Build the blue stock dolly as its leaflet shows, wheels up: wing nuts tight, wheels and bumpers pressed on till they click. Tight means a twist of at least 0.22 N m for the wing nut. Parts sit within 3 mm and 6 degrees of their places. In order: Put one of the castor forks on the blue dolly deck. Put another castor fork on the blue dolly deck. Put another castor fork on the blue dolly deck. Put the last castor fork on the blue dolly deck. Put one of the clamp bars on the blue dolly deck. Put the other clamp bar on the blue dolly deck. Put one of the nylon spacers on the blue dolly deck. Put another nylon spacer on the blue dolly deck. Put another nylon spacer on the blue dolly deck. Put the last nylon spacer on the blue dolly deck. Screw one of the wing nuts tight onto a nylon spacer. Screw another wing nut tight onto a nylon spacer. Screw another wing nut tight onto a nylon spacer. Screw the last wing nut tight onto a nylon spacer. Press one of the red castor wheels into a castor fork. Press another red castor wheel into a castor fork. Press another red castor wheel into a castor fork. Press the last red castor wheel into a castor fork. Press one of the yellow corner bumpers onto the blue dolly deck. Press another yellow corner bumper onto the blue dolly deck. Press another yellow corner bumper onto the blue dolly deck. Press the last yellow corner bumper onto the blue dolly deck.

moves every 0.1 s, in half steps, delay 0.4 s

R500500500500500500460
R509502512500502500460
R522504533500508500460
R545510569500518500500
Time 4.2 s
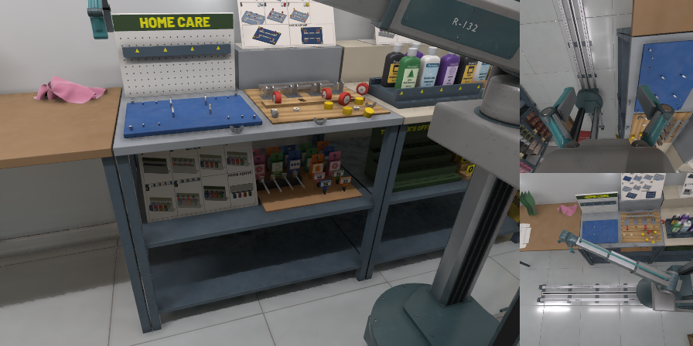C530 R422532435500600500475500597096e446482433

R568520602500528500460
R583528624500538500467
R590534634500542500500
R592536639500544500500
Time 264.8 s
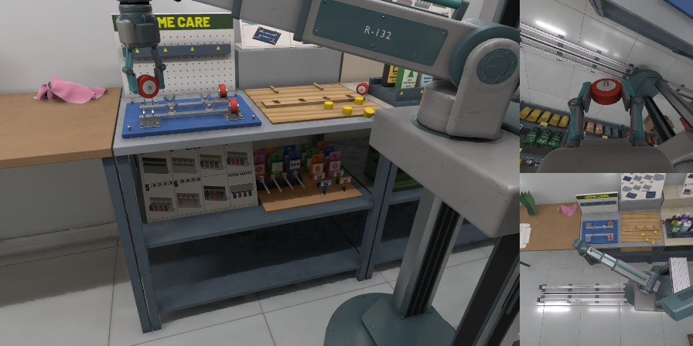C530 R440557436500600499573500569048e465505429

R447538652500418500500
R448546647500420500500
R456560628502426501500
R464572604502434501500
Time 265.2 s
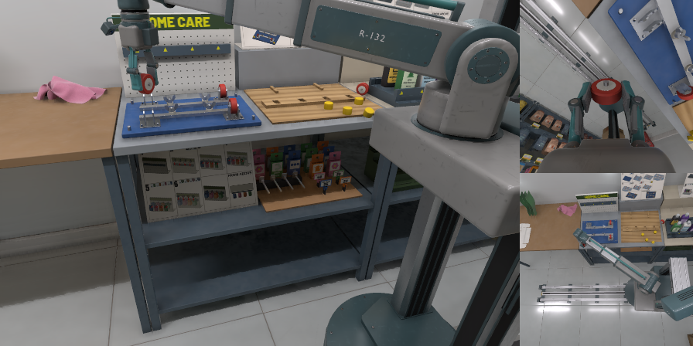C530 R431563462500600499534500594048e455509451

R478568564502452501500
R488558531502472501500
R497538510
R500522503500496500500
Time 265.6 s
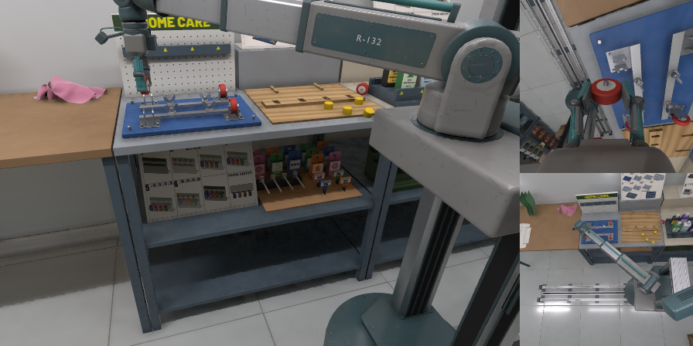C530 R422571486500600499490501599048e445515473

R500510500
hold
hold
hold
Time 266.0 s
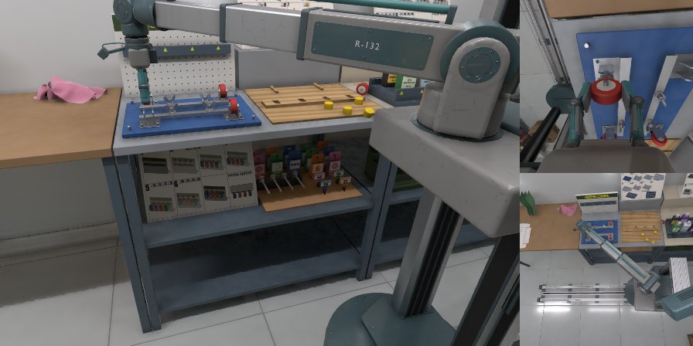C530 R420580491500600500473500596048e442524480

R500502500
R503506500
R503510500
R503512500
R502514501
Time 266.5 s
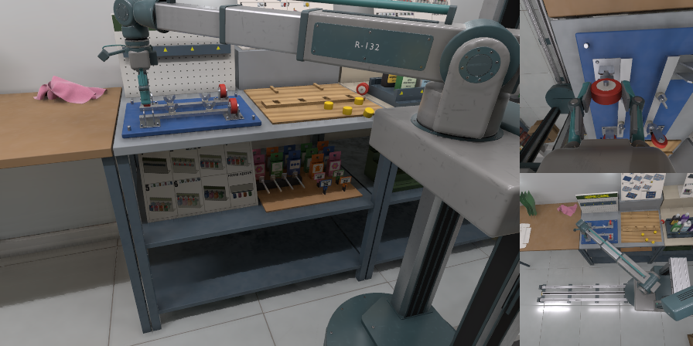C530 R420581491500600499473501596048e442526480

R500514500
R500514500
R500514500
R500514500
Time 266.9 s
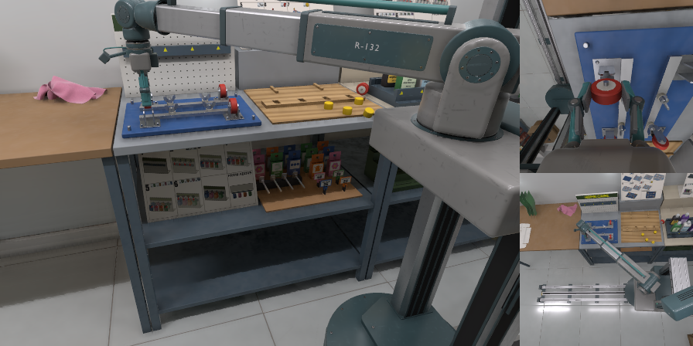C530 R421583491500600499473501596048e443527480

R500514500
R500514500
R500514500
R500512500
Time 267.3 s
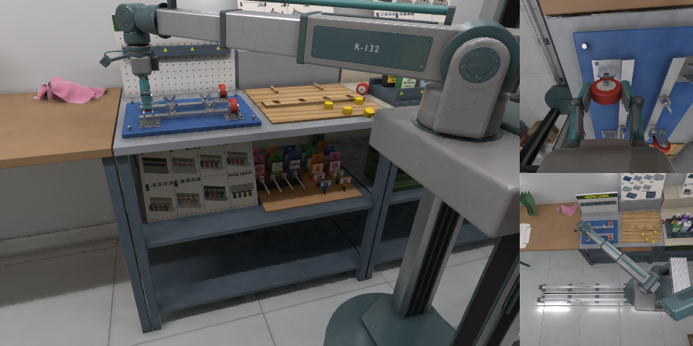C530 R421585491500600499473501596048e443529480

R500512500
R500512500
R500514500
R500514500
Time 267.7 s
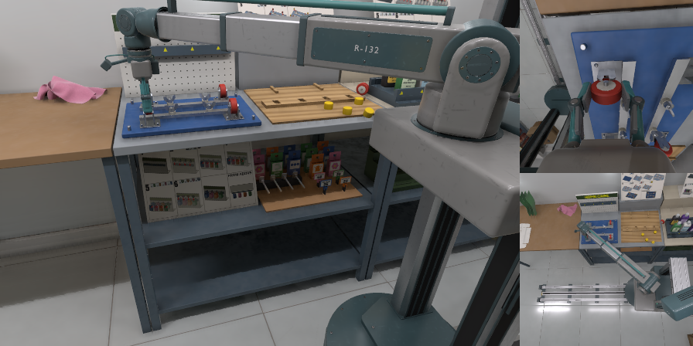C530 R421588492500600499473501596048e443531480

R500514500
R500514500
R500514500
R500514500
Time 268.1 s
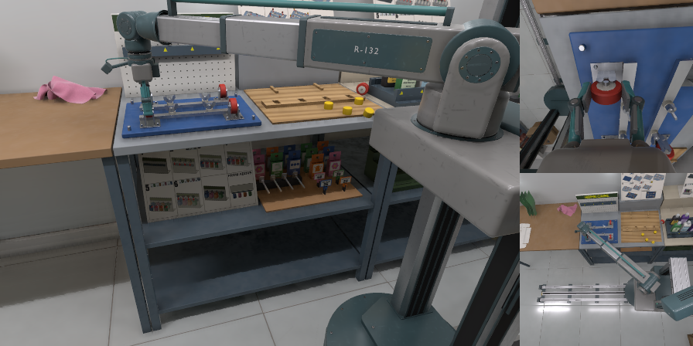C530 R421590492500600499473501596048e443533480

R500514500
R500516500
R500500500
hold
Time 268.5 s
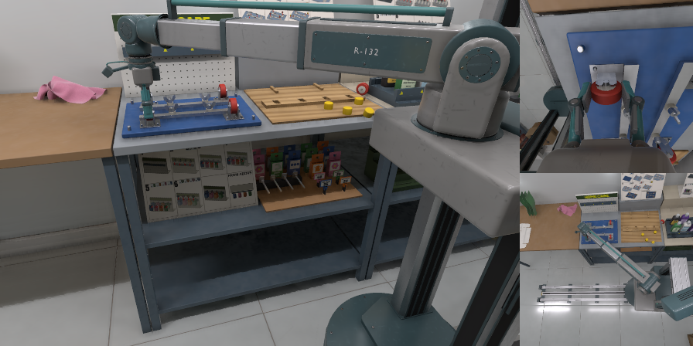C530 R421592492500600499473501596048e443535480

hold
hold
hold
hold
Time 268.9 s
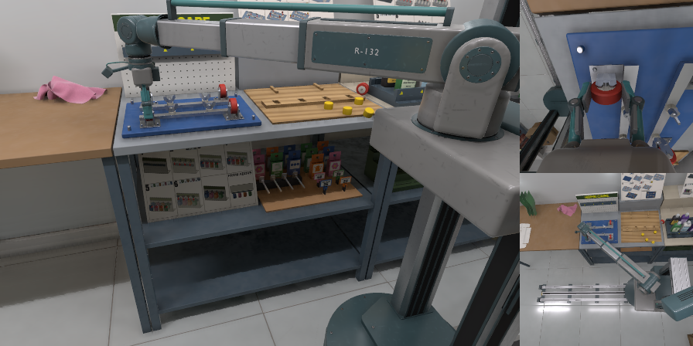C530 R420592492500600499473501596048e442536481

R503500500
R503498500
hold
hold
hold
R503500500
R503502500500498500515
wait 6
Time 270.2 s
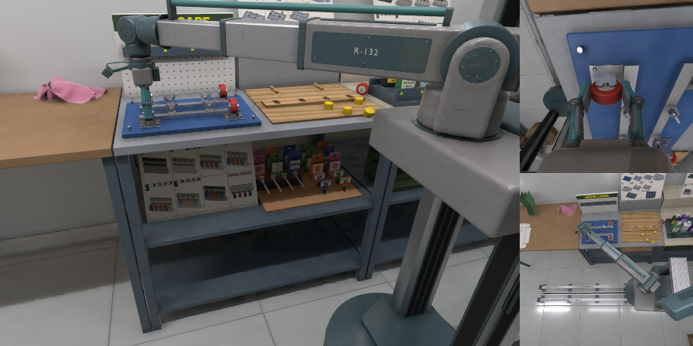C530 R421593492500600499473501596050e443535480

hold
R500472500501504498500
R500440500501512498473
R505394504500528497500
R515366510498546496500
R540356527498562493500
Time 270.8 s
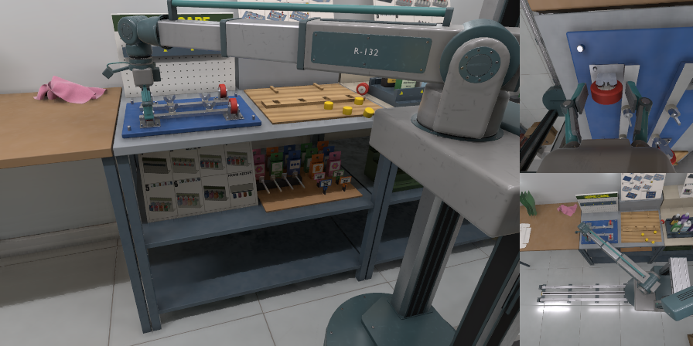C530 R421593492500600499472501596063e443536480

R571368543498574493500
R603404563499580492500
R626440579499582492500
R640472587499582489500
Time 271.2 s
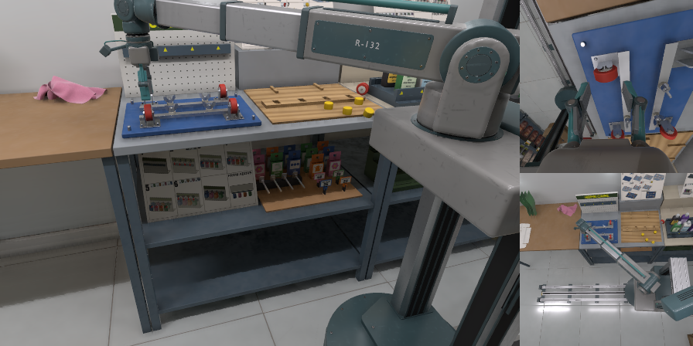C530 R422575493502600499490501599048e443523481

R645490591500582487500
R646498592501582488500
R646500592503582487500
R648500593503582487500
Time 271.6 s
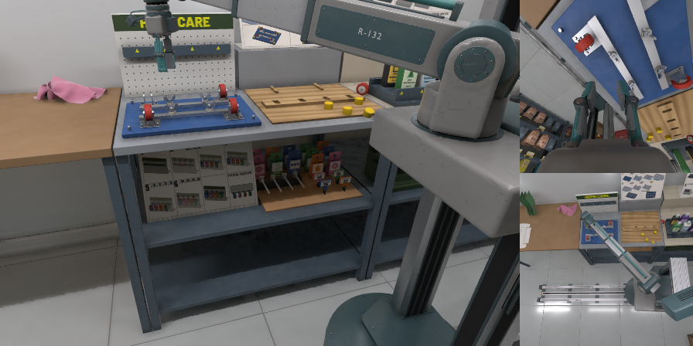C530 R439560503505600497534501594036e454507490

R648500593504582485500
R648500593507580485500
R648500591507580485500
R648500591508580483500
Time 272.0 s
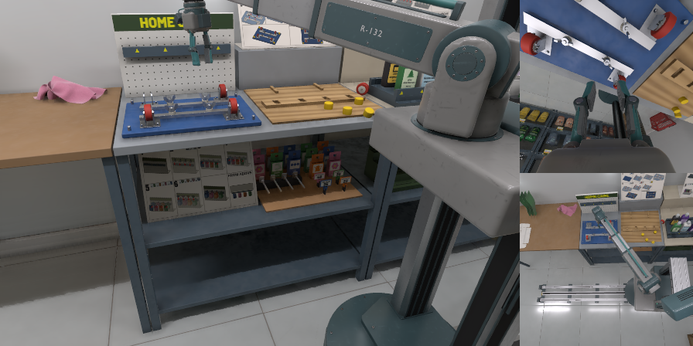C530 R463559518509599493573497568036e474507504

R646500592508580483500
R646500592509580482500
R646500592511580483500
R646500592511580483500
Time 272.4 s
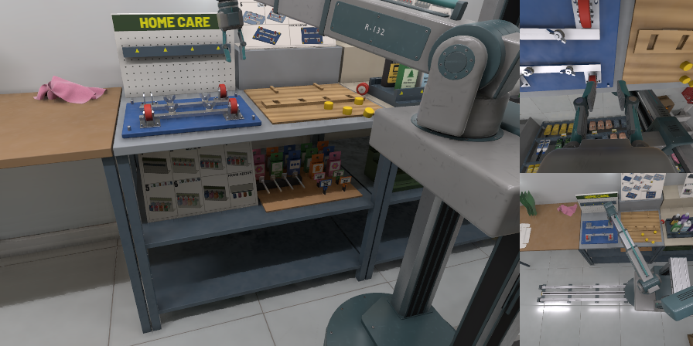C530 R488559534514599491596489527036e493507519

R646500592512580481500
R646500592512578481500
R646500592513578480500
R646500592515578481500
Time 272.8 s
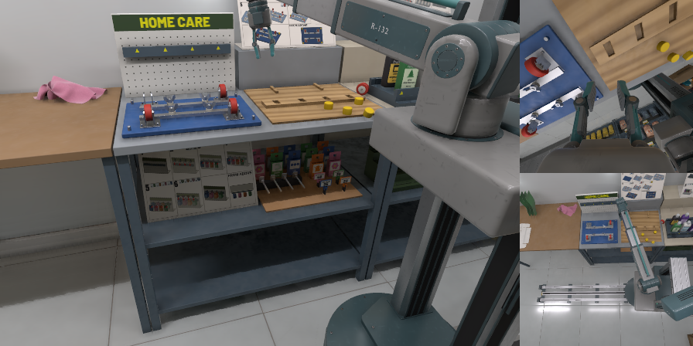C530 R512559550518598488596480480036e512508533

R646500592516578480500
R646500592516578480500
R646500592517578478500
R646500592517578478500
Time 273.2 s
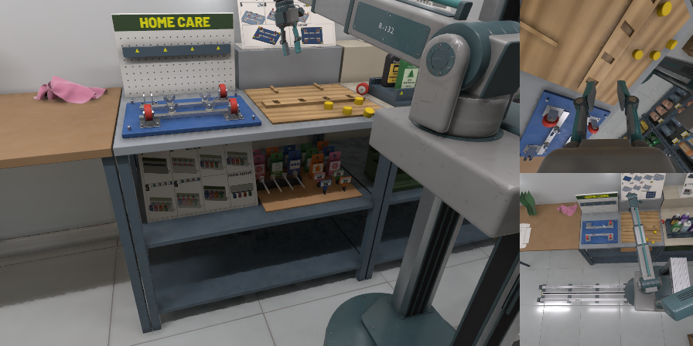C530 R536559565522596486575474439036e531508549

R646502592517576478500
R647510588519576476500
R646526579519576476500
R641556560521576476500
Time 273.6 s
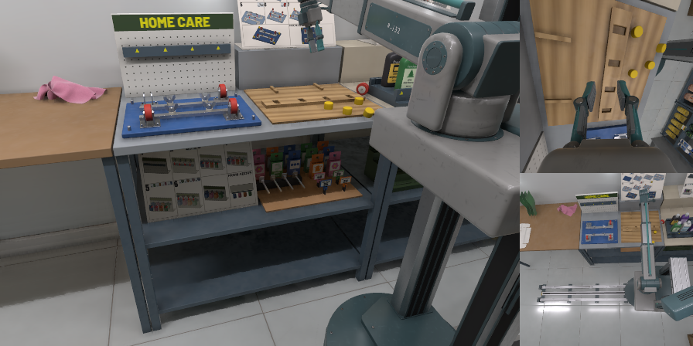C530 R561559581526595483536474410036e550509564

R628588537521574476500
R605610512520566478500
R579618493518558481500
R552600485514540486500
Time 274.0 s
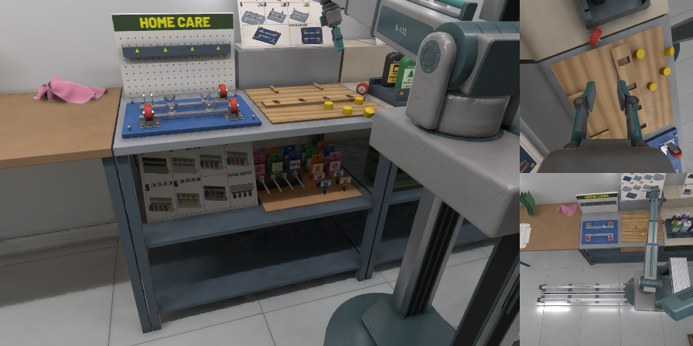C530 R585562595530593480491482402036e569511580

R532576485509526492500
R519546489
R509526495
hold
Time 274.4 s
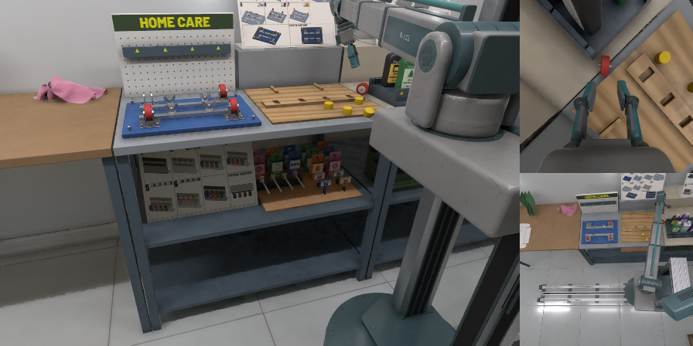C530 R602579597533592478454496411036e584526585

R501504498501500498500
hold
hold
hold
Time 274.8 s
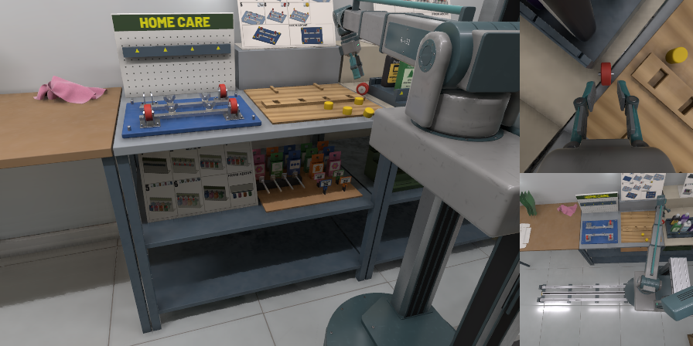C530 R606587596534592478447500415036e588535583

R508516496500506500500
R516530492500510500500
R520540490
R519540489
R512530491
